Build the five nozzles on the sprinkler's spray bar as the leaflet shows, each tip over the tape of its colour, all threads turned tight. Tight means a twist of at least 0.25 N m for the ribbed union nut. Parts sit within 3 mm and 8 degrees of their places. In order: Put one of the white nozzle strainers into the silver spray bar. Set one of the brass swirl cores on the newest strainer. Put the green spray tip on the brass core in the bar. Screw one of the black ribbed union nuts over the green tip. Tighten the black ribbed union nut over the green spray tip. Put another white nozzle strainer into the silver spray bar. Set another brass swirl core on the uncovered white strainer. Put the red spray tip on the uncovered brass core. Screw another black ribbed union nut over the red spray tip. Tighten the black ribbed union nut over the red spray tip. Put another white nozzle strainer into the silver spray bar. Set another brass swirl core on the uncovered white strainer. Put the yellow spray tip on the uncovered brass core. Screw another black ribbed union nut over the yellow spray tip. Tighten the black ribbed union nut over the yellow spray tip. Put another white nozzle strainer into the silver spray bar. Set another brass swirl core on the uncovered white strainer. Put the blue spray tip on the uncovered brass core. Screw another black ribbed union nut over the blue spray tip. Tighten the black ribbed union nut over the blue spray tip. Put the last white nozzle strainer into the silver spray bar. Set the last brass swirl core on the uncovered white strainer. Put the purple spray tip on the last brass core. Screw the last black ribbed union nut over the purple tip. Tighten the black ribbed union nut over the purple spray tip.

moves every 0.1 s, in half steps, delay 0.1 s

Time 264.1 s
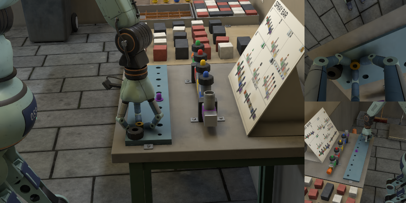C524 R485659555500600500581500558024t500481632i518510632m483510632e442524578

Rm503498501
Rt500503501i496498501m504498501
Rt500500499i498499499m502499499
Rt500502498i496498497m504497497
Rt500504496i493496494m507496494
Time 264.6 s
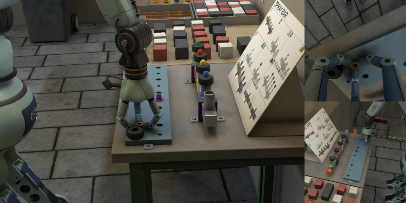C524 R485659555500600500581500558019t500482632i515509633m485509633e442524578

hold
R500492500i494496496
R500472500m506497497
R500448500
R500426500t500504498
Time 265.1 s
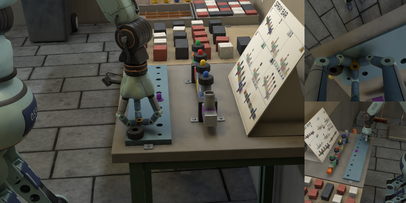C524 R485655555500600500581500558018t500483631i515508631m485508631e441523579

R508410500500496500500
R520404502500492500500
R539414503500490500500
R560426503500490500500
R578442504500488500500
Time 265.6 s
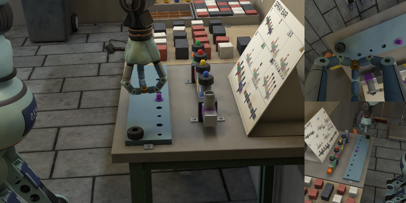C524 R491632556500600500578500563018t500483631i515508631m485508631e430513584

R591462504502488501500
R597480504502488501500
R599492504500488500500
R596500506498490499500
R594504505501492498500
